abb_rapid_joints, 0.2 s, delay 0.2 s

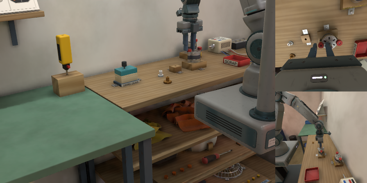R joints -13 20 -18 114 9 46 168, 506 -17 900, 2 0 -100, 3 -100 0, 29. Torso joints 440. Camera -677 888 1252, 83 -44 -35, -48 -87 -4
MoveAbsJ [-13.0,20.2,-18.2,114.0,9.0,46.1,168.1], vmax, fine, tool0;
g_MoveTo 28.7;
Set_torso [440.2];

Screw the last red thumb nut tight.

MoveAbsJ [-12.2,20.1,-17.2,113.9,8.5,46.2,164.0], vmax, fine, tool0;
g_MoveTo 25.7;
